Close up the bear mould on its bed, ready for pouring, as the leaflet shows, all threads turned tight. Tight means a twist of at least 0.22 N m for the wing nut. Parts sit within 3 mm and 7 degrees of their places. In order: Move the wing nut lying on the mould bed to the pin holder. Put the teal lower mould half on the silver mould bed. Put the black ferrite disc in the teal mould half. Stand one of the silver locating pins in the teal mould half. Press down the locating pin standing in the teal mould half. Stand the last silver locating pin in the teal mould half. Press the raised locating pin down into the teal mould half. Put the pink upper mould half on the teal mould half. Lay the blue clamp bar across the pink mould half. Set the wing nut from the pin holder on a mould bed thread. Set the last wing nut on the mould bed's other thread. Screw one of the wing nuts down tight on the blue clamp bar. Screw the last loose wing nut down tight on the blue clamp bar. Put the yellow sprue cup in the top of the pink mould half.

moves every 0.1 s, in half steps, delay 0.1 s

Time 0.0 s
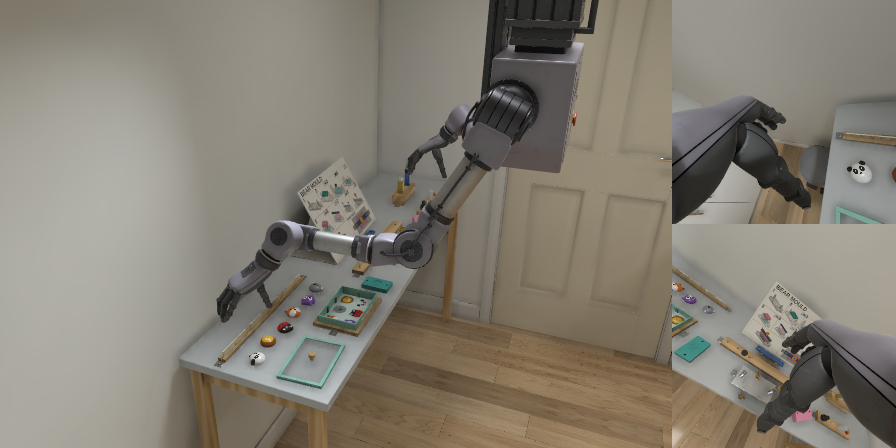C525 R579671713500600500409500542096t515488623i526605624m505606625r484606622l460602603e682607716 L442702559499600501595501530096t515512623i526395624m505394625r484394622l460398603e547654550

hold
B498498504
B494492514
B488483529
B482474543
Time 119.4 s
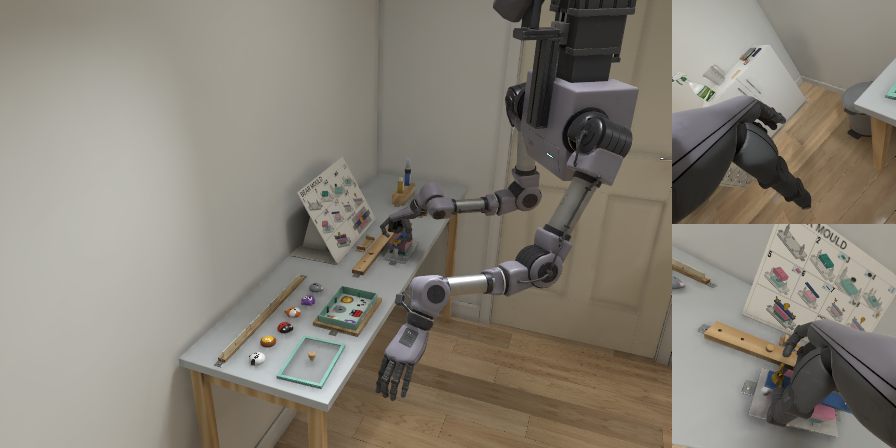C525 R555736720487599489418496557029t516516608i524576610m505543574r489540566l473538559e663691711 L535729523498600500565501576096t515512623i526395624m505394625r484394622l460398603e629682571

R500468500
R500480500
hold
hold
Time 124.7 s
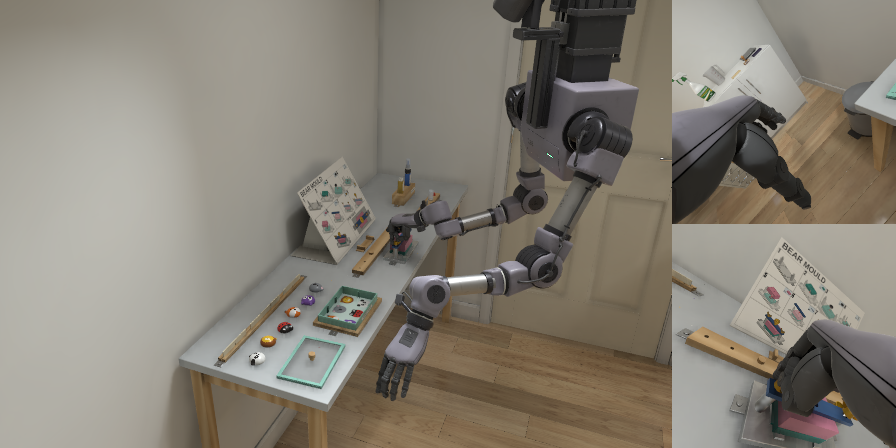C525 R551739721469594515423466553000t522544580i520544623m505544574r489540567l473538560e666691704 L535729523498600500565501576096t515512623i526395624m505394625r484394622l460398603e629682571

R539504515i500504501
R539504502i500504501
R533504488
R523502480
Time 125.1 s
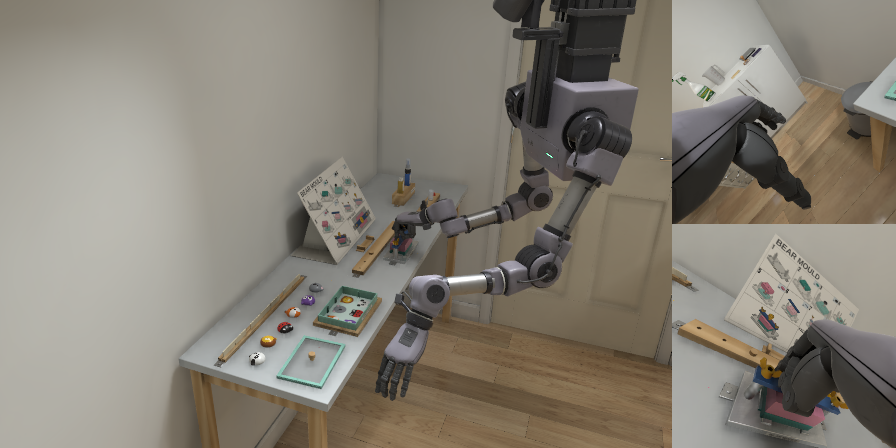C525 R558739724469594515423466553000t521544580i521549625m505544574r489540567l473538560e672690707 L535729524498600500565501576096t515512623i526395624m505394625r484394622l460398603e629682571

R510502475i500501500
R497502472
R484502475
R473500479i500501500
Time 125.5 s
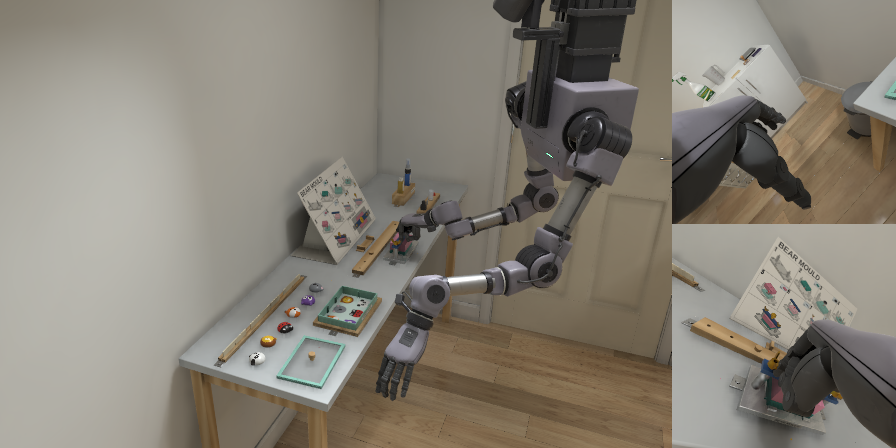C525 R560739720469594515423466553000t521544580i521548625m505544574r489540567l473538560e674690702 L535730524498600500565501576096t515512623i526395624m505394625r484394622l460398603e629682571

R467498487i500503501
R463498499i500504501
R469498511i500504501
R477498520
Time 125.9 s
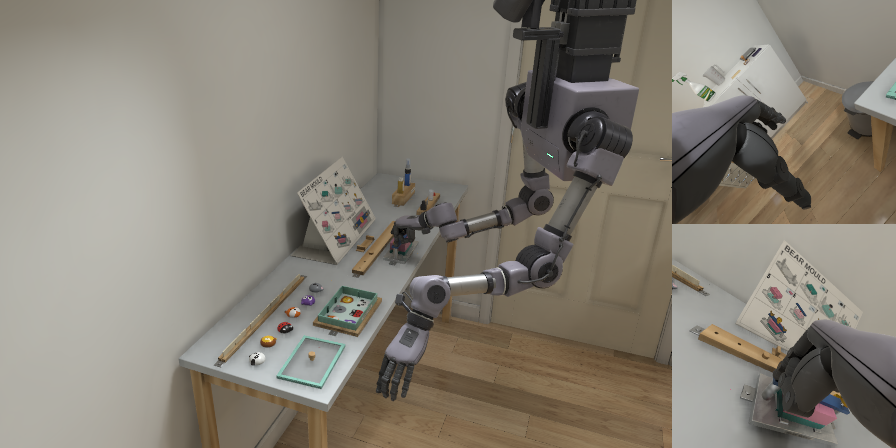C525 R554740717469594515423466553000t521544580i520544623m505544574r489540567l473538560e668691700 L535729523498600500565501576096t515512623i526395624m505394625r484394622l460398603e629682571

R489498524
R502500527
R516500525
R528500522i500505502
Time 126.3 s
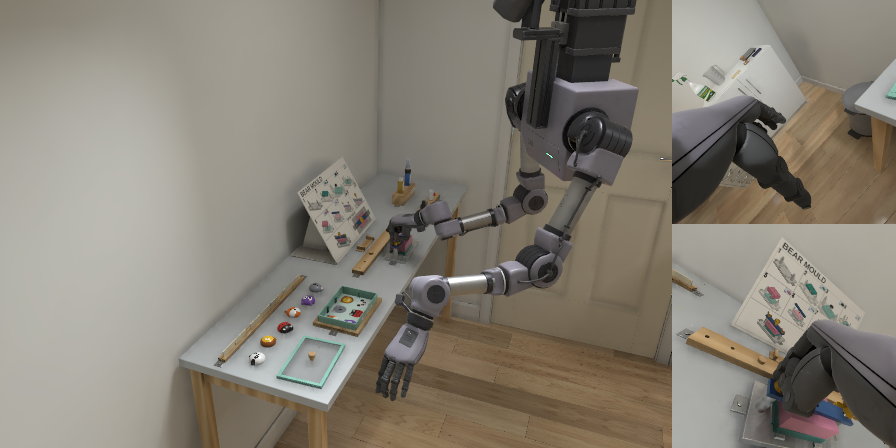C525 R551739721469594515423466553000t521544580i520544623m505544574r489540567l473538560e666691704 L535729523498600500565501576096t515512623i526395624m505394625r484394622l460398603e629682571

R536502516i500505502
R538502504i500504501
R533502490i500501500
R524502483
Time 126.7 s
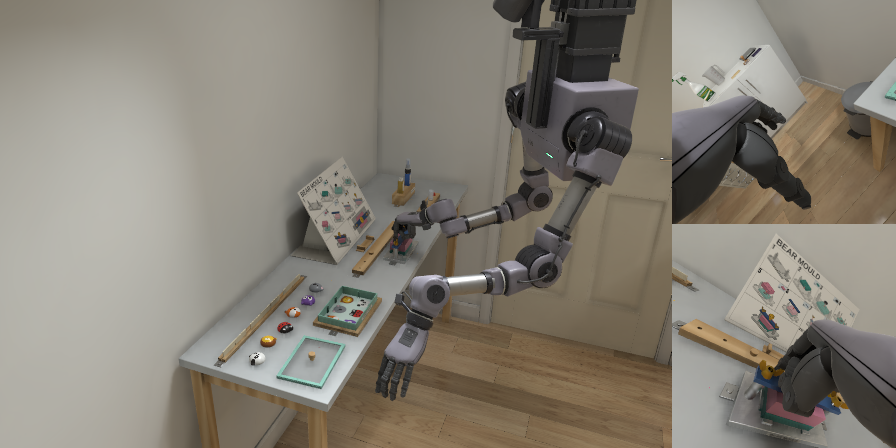C525 R557739724469594515423466553000t521544580i521552626m505544574r489540567l473538560e672690706 L535729523498600500565501576096t515512623i526395624m505394625r484394622l460398603e629682571

R513502477i500498499
R501502473i500498500
R488500473
R476500479i500499500
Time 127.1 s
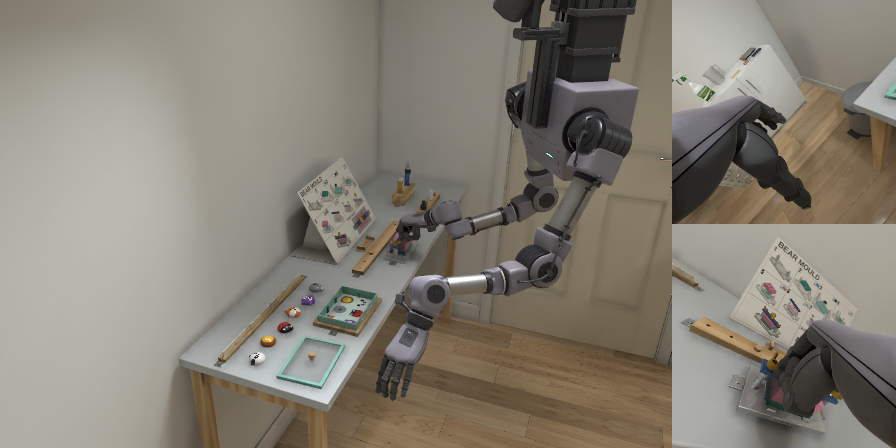C525 R560739720469594515423466553000t521544580i521549625m505544574r489540567l473538560e674690702 L535730524499600500565501576096t515512623i526395624m505394625r484394622l460398603e629682571

R466500486i500498500
R462498496
R467498507i500503501
R476500517i500503501
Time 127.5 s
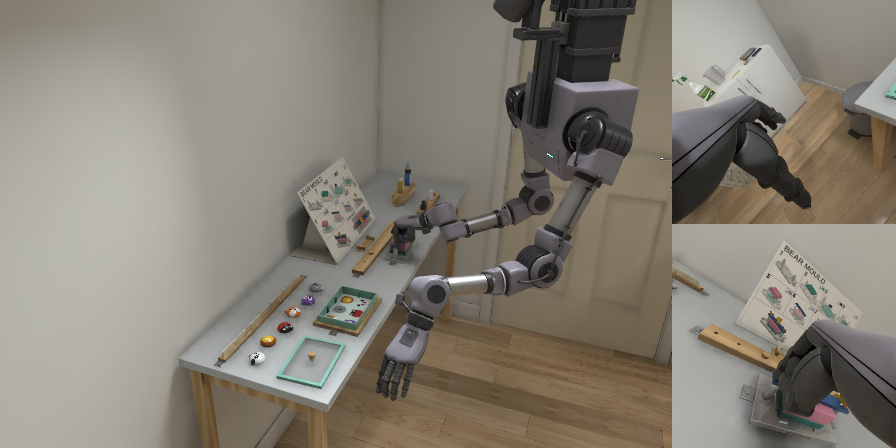C525 R554739717469594515423466553000t521544580i520543623m505544574r489540567l473538560e669691700 L535729523498600500565501576096t515512623i526395624m505394625r484394622l460398603e629682571

R485500519
Ri500504502
R498500503
hold
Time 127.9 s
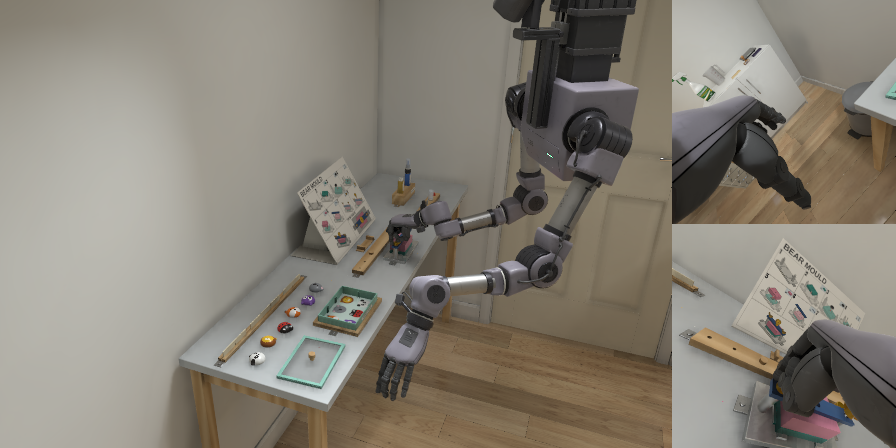C525 R551739720469594515423466553000t521544580i520544623m505544574r489540567l473538560e666691702 L535729523498600500565501576096t515512623i526395624m505394625r484394622l460398603e629682571

Ri500505502
R502500507i500505502
R506500518i500506502
R514500524
